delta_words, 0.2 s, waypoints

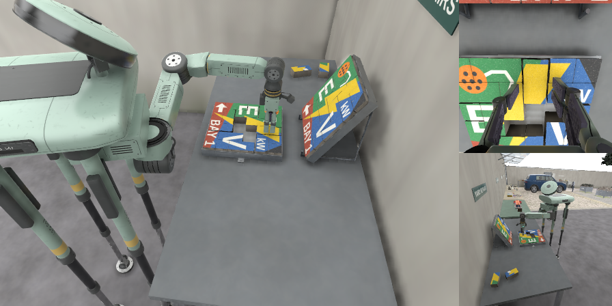R 153 774 948, 1 100 1, -13 1 -99, 61. Base. Camera 858, -1 71 71, 100 2 0

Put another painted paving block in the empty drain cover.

R up 11 tipaway 0 B500500500
